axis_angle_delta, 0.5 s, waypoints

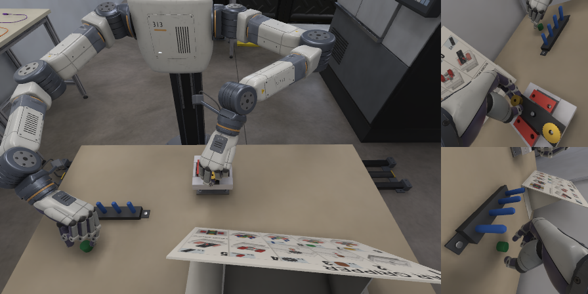R 777 -177 41, 57 0 -82, 0 100 0, 24, tips 15 20 125, 15 73 126, 6 44 74, -10 40 66, -21 39 60. L 623 143 95, 0 0 -100, -88 48 0, 17, tips 15 -30 124, 24 -62 126, 5 -62 125, -10 -41 57, -21 -41 52. Camera 980 152 607, -67 2 -74, 2 100 1

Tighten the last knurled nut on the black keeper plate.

right position: 0.0 0.0 0.1; gripper: 2.4; thumb: 0.0 0.1 0.0; index: 0.0 0.0 0.0; middle: 0.0 0.0 0.0; ring: 0.0 -0.1 0.0; little: 0.0 0.0 -0.1
left position: 0.0 0.1 0.0; rotation: -0.01 0.01 -1.00 48.7; gripper: 0.3; thumb: 0.3 -2.6 -1.0; index: -0.3 1.7 -0.6; middle: 0.0 1.2 -0.5; ring: -0.1 -0.2 -0.1; little: 0.0 -0.1 0.0
